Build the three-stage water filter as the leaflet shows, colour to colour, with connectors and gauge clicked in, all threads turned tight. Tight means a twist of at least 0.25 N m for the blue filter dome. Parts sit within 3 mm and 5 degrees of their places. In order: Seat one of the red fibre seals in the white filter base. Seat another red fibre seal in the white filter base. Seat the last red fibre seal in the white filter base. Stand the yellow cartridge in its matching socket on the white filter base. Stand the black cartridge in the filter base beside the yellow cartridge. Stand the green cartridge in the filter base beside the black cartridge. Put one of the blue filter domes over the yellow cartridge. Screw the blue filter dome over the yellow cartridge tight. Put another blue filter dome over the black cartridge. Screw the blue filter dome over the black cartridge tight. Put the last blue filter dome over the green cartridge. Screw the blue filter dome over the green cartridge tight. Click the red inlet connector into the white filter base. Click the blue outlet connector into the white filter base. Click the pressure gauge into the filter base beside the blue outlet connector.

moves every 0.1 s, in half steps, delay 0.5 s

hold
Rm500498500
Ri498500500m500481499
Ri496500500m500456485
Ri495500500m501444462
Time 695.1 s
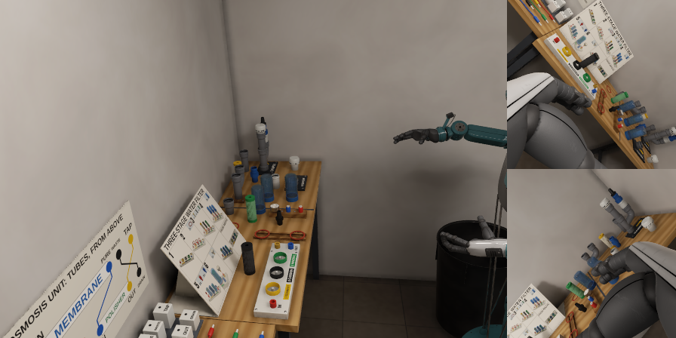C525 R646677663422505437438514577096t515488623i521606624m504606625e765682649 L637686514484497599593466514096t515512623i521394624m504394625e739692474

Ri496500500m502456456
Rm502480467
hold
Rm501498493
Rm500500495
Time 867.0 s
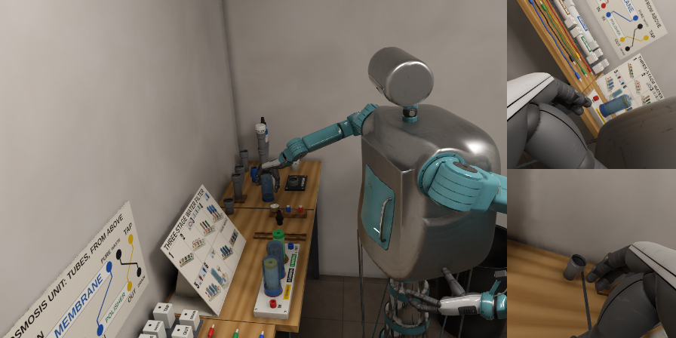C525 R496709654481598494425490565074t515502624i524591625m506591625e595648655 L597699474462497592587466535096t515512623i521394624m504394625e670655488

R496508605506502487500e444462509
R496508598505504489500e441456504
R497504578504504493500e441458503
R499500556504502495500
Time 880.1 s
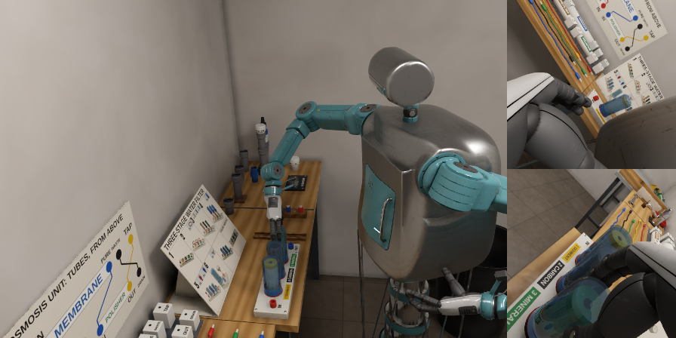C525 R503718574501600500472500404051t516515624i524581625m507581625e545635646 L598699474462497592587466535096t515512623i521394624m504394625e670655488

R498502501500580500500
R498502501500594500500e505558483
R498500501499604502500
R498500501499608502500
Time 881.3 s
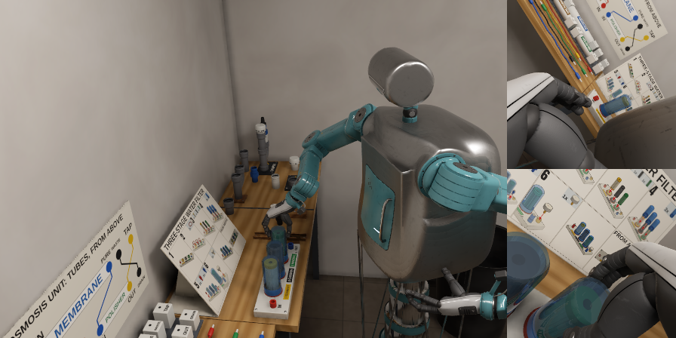C525 R503718574499600499409499541051t516514624i524580625m507580625e547664635 L597699474462497592587466535096t515512623i521394624m504394625e670655488

R496498501502500499500t500511499i499495500m500496499
R496496501t500499500i500501500m501500500
R496494501m500501500
R498492501501494498500t500499500i500502500m500502500
R498492499501470498500i500503500m500503500
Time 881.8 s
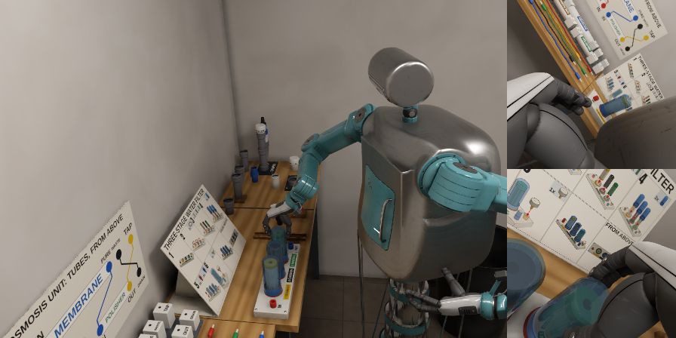C525 R503718574499600498410500544051t516514624i524580625m507580625e547664634 L598699474462497592587466535096t515512623i521394624m504394625e670655488

R499494498500440500500t500499500i500504500m500504500
R500496500500416500500t500496500i500505500m500505500
R502496501500402500500t499496500i500503500
R502496501499396498500
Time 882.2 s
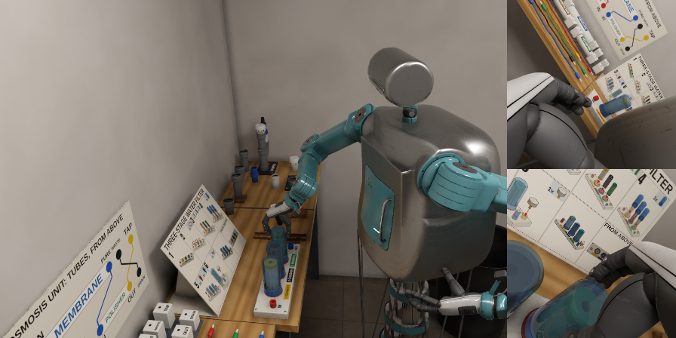C525 R503717574500600500410500543056t516510624i524581625m507580625e546664634 L597699474462497592587466535096t515512623i521394624m504394625e670655488

R502496499499396498500t499500500
R501496498498404499500e502436523
R501496498498414499500e485442510
R498496501498422499500t500501500e477448502
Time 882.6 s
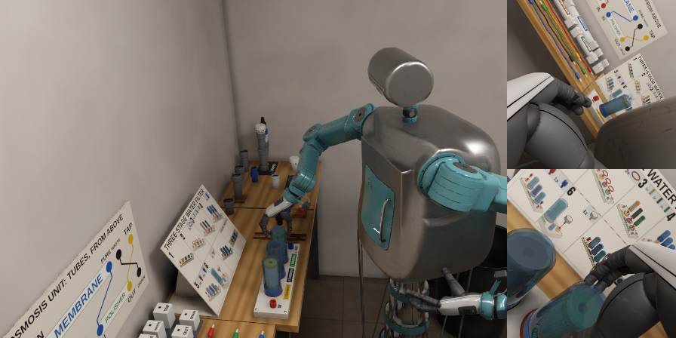C525 R503716574500600500400500490064t516507624i524586625m507585625e552653644 L597699474462497592587466535096t515512623i521394624m504394625e670655488

R498496501498430499500
R498496501498434499500
R501500498500434500500
R501500498500426500500
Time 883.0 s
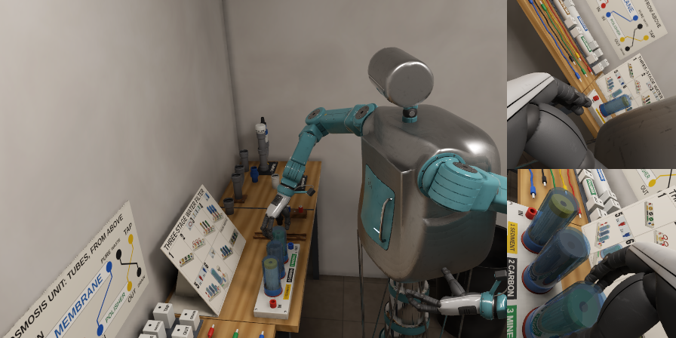C525 R503715574501600501430501429064t515506624i524586625m507586625e552640650 L597699474462497592587466535096t515512623i521394624m504394625e670655488

R501498498498420499500e458508470
R501498498498410499500
R501500498500402500500
R501502498500398500500
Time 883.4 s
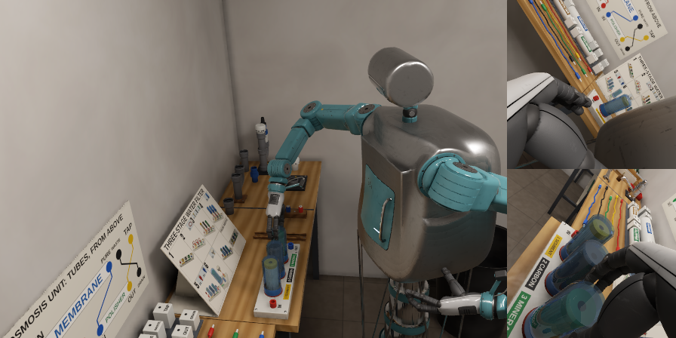C525 R503715574501600501472501404064t515507624i524586625m507586625e547636648 L597699474462497592587466535096t515512623i521394624m504394625e670655488

R501502498500396500500
R500502500500396500500e440506430
R500502500502396501500
R499504502502396501500
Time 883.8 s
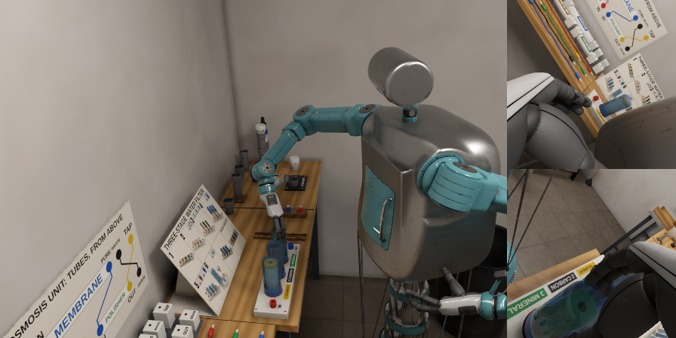C525 R503715574500600501526501404064t515507624i524586625m507586625e541638643 L597699474462497592587466535096t515512623i521394624m504394625e670655488

R500506500502396501500e462498436
R500506500501396502500
R499504502501396502500
R499504502500404500500e480490459
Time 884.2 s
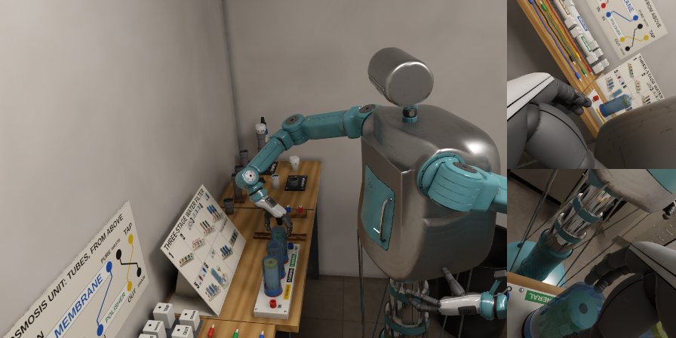C525 R503715574500600500585500448064t515507624i524586625m507586625e529641629 L597699474462497592587466535096t515512623i521394624m504394625e670655488

R500504500500416500500
R500506500500444500500
R500510500502474501500
R500510500
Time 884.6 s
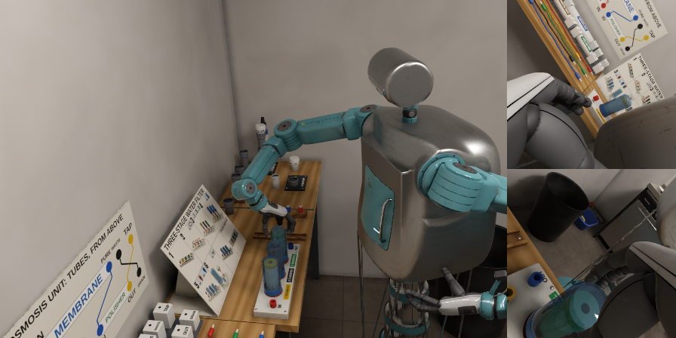C525 R503716574499600500598501521064t515507624i524586625m507586625e520641616 L597699474462497592587466535096t515512623i521394624m504394625e670655488

hold
hold
Ri500499500m500499500
Rt500506500i500493500m500494500
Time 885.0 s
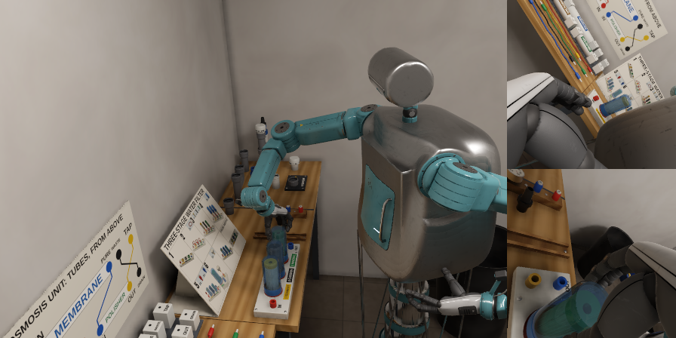C525 R503717574500600500574500567064t515507624i524586625m507586625e517640609 L597699474462497592587466535096t515512623i521394624m504394625e670655488

Rt500512500i500488500m500488500
Ri500493500
Rt500499500i500499500m499500500
Rt501508499i499497500m499497499
Rt501517498i499492499m499493498
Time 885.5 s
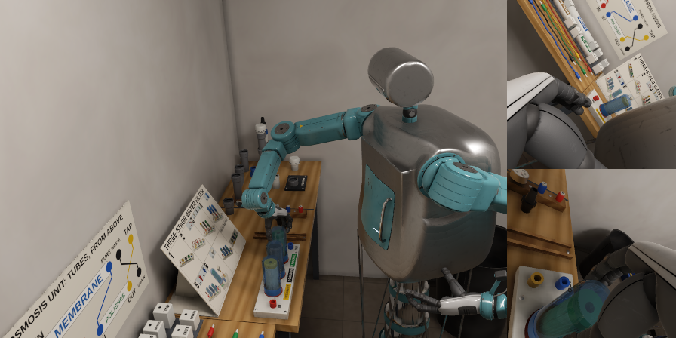C525 R503718574499600500574500567062t515508624i524584625m507585625e517640609 L597699474462497592587466535096t515512623i521394624m504394625e670655488

R500500500t502524496i499489498m500489497
hold
R500500500498520499500t501523496i499487498m500488497
R500498500499550498500
R501498498499578498500
R501500498500594500500e519510536
R501500498500602500500
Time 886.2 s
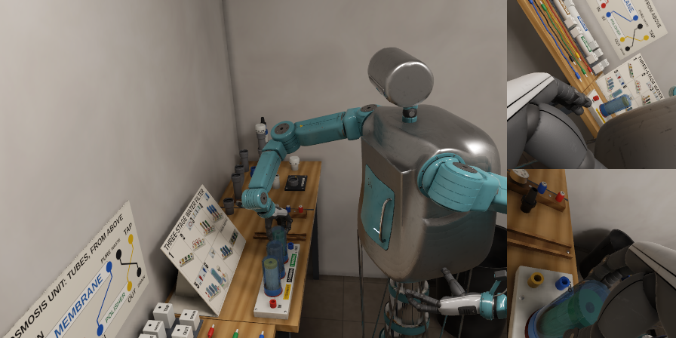C525 R503718574499600500574500567051t515513624i524579625m506580625e517640609 L597699474462497592587466535096t515512623i521394624m504394625e670655488

R501500498500606500500e530502556
R499500498500606500500
R499500498500606500500
R499500498498606501500e551494572
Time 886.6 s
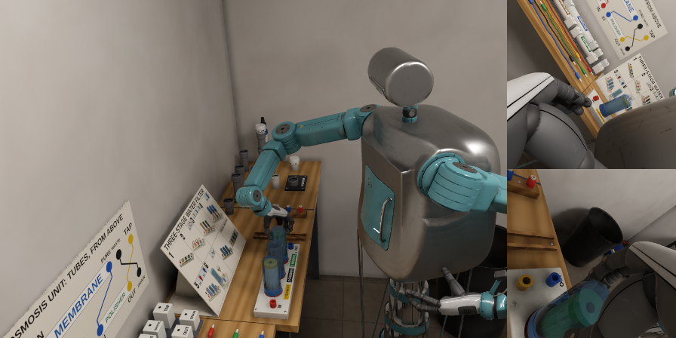C525 R503718574500600500595500532051t515513624i524579625m506580625e520643614 L597699474462497592587466535096t515512623i521394624m504394625e670655488

R498500499498606501500
R496500499500606500500
R496500499500606500500
R496500501499598502500e551478549
